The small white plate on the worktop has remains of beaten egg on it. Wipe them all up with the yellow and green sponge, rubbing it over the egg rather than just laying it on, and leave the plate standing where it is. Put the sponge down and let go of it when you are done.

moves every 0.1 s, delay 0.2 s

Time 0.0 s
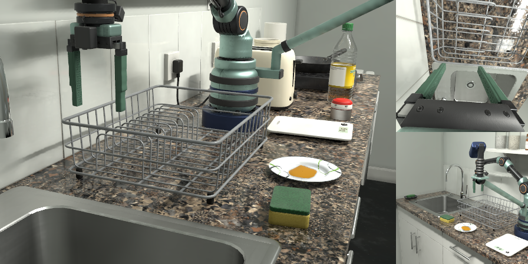C516 R456547455500600499593500463080

hold
R507500500
R518500499500499500500
R532500497
R543500495500498500500
R550501495500498500500
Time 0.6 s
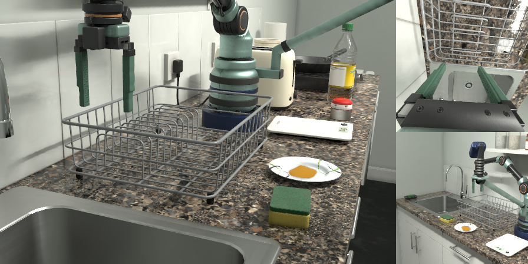C516 R463547454500600499593500463080

R553501495500498500500
R554500495500498500500
R553500495500498500500
R554500495501497500500
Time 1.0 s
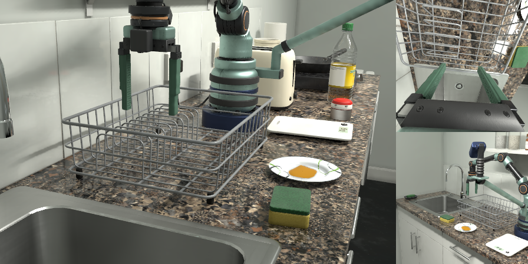C516 R482548452500600499594500466080

R554501494
R553501494500498500500
R553500495500498500500
R553501495500497500500
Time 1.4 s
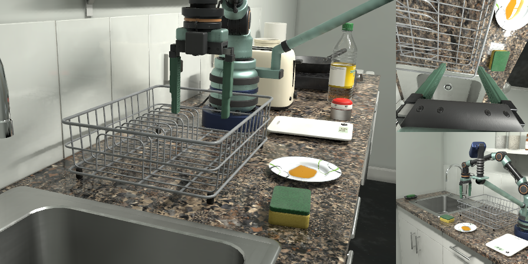C516 R508548448500600499595500469080

R553503495
R552507494500498500500
R550513495500498500500
R545522496500498500500
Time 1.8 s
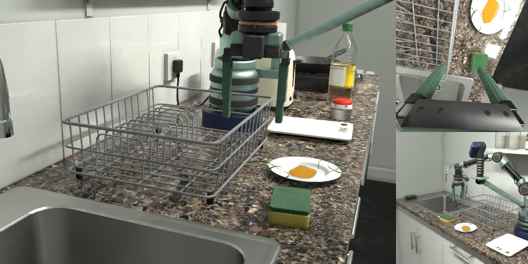C516 R530549445500600500596500472080

R536530496500498500500
R524532497
R512527499
R504518499
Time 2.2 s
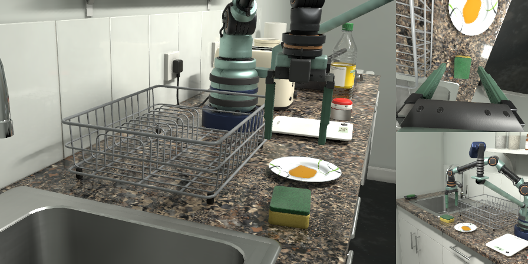C516 R546560443500600500597500475080

R501508500
R500502500
hold
hold
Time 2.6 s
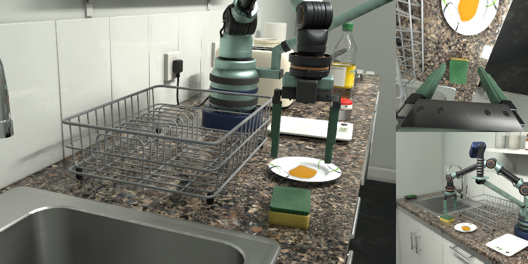C516 R547565443500600500597500475080

R496511496
R493523492500499500500
R493531492
R494532493
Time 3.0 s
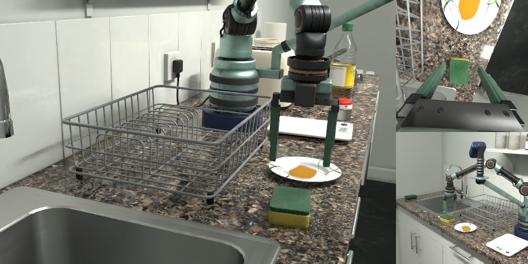C516 R546568442500600500597500475080

R496530496
R498525498
R500514499
hold
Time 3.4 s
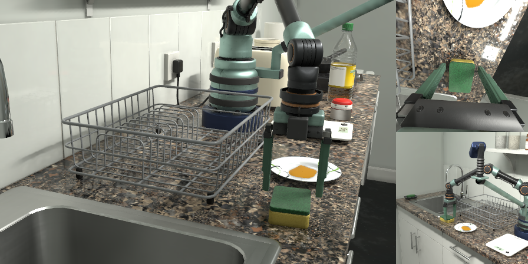C516 R544582440500600500597500476080

hold
hold
R500500500500499500460
R500500500500499500460
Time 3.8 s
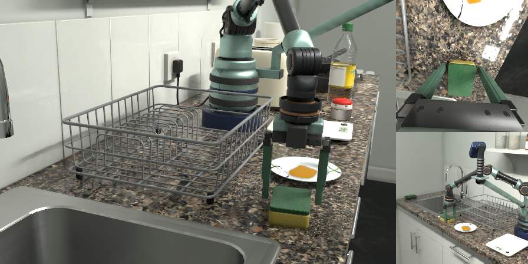C516 R544583440500600500597500476080

R500500500500500500460
R500500500500500500468
hold
hold
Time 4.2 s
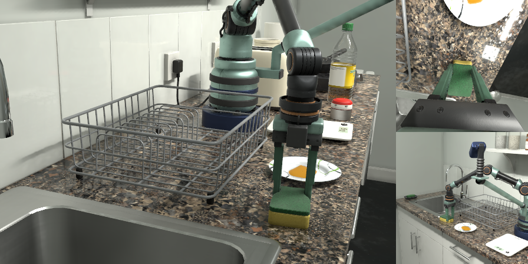C516 R544583440500600500597500476038

hold
hold
R500490501500501500500
R501479503
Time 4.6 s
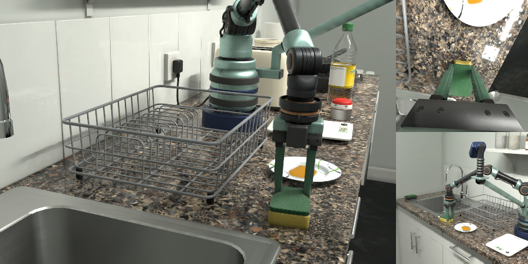C516 R544583440500600500597500477038

R504469512500502500500
R508469523500503500500
R512478535500504500500
R515490545500505500500
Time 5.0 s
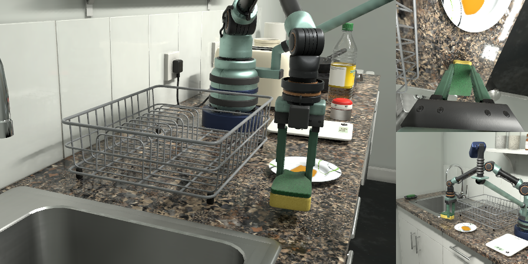C516 R545572445500600499596500474038

R516497549500505500500
R516500549501505500500
R515504547501505500500
R514509542501505500500
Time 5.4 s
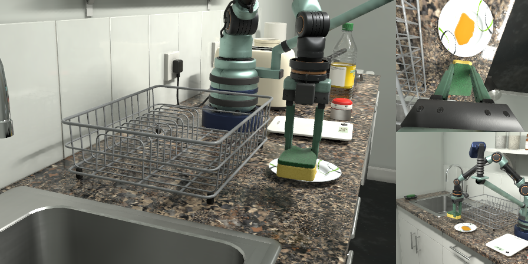C516 R552570461500600499595499468038

R510514529
R505516516501502500500
R501511506
hold
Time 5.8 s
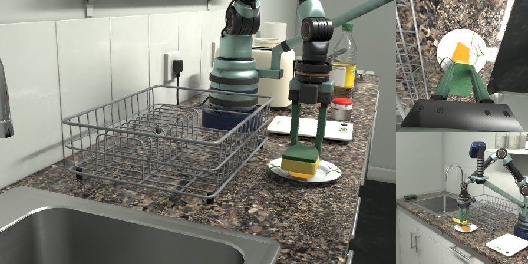C516 R557574476500600499593499463038

hold
R500500500
hold
hold
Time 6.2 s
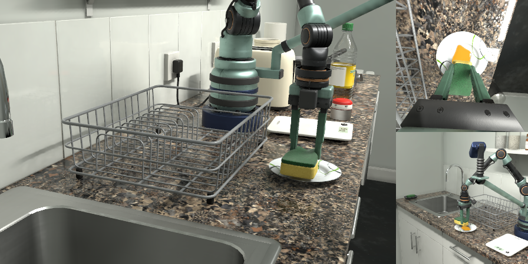C516 R557576477500600500592500462038

R501509503
R503517506
R503516506
R502510505
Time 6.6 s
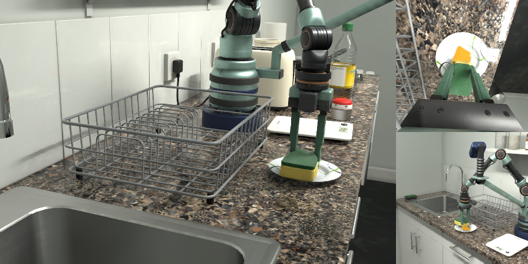C516 R558579478500600500592500462038

R501506505
R502505506
R503504510
R505503515
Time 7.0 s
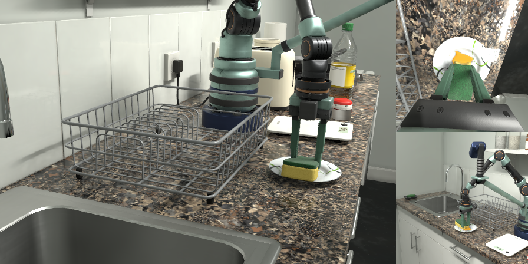C516 R559582480500600499592500462038

R505502516
R504501514
R502501508
hold
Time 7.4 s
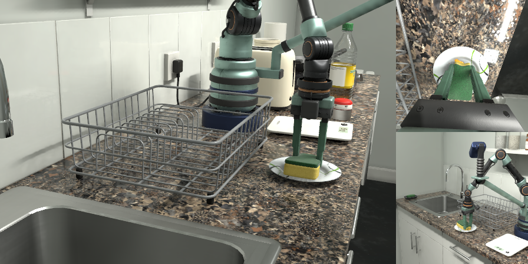C516 R561583485500600499592499462038

hold
R500497494500505500500
R499494486500510500500
R497496478500515500500
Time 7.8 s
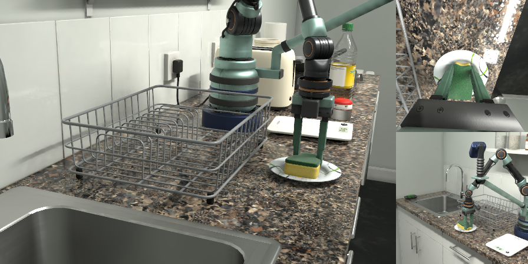C516 R561583486500600499592500461038

R495500476500518500500
R497504485500513500500
R501505498
R506504510
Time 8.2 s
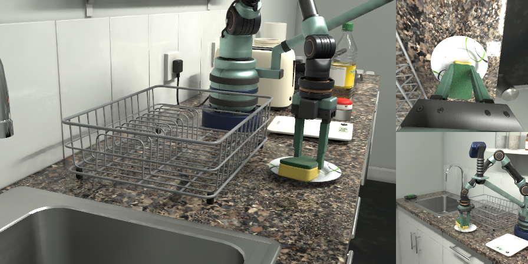C516 R559582477500600500581500441038

R509503518
R508502520
R504501519
R501501512
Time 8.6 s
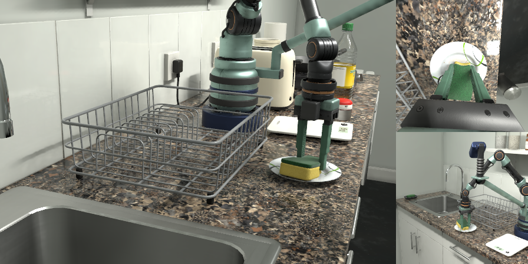C516 R562583483500600499580499441038

R499501505501497500500
R493496498501485500500
R487492493501470500500
R486494488500458500500
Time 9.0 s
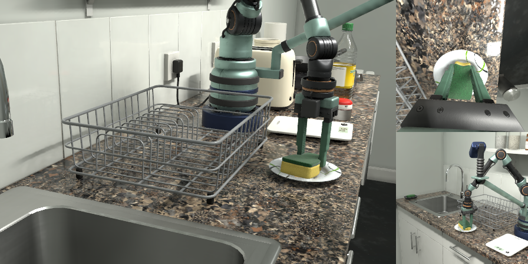C516 R562582485500600499585500448038

R489498486500451500500
R494502486500449500500
R498504486500450500500
R499506492500462500500
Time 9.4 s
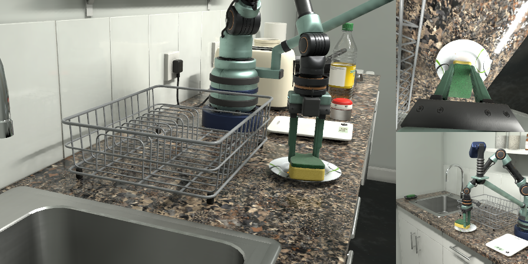C516 R557580480500600500600500502038

R498506500500477500500
R495504510500489500500
R492503518
R493502521
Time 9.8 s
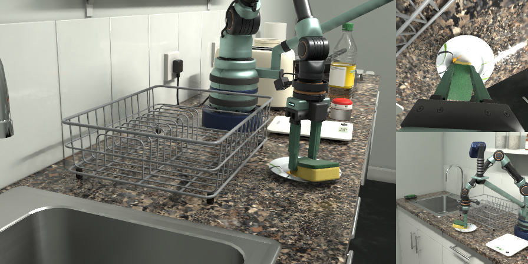C516 R556582479500600499587500548038

R496501519
R499501513
R500501505501498500500
R503497495501487500500
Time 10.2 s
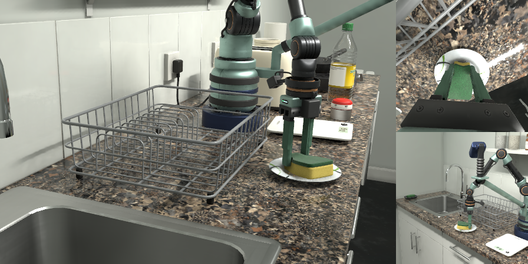C516 R554583486500600499587500549038

R505493489500474500500
R506494488500463500500
R505497492500456500500
R505499495500453500500
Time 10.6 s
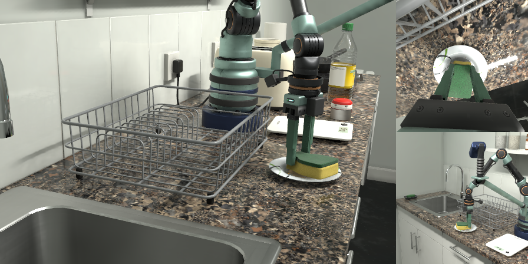C516 R556581483500600499572500570038

R506500498500453500500
R506502500500453500500
R505504502500454500500
R501506502500465500500
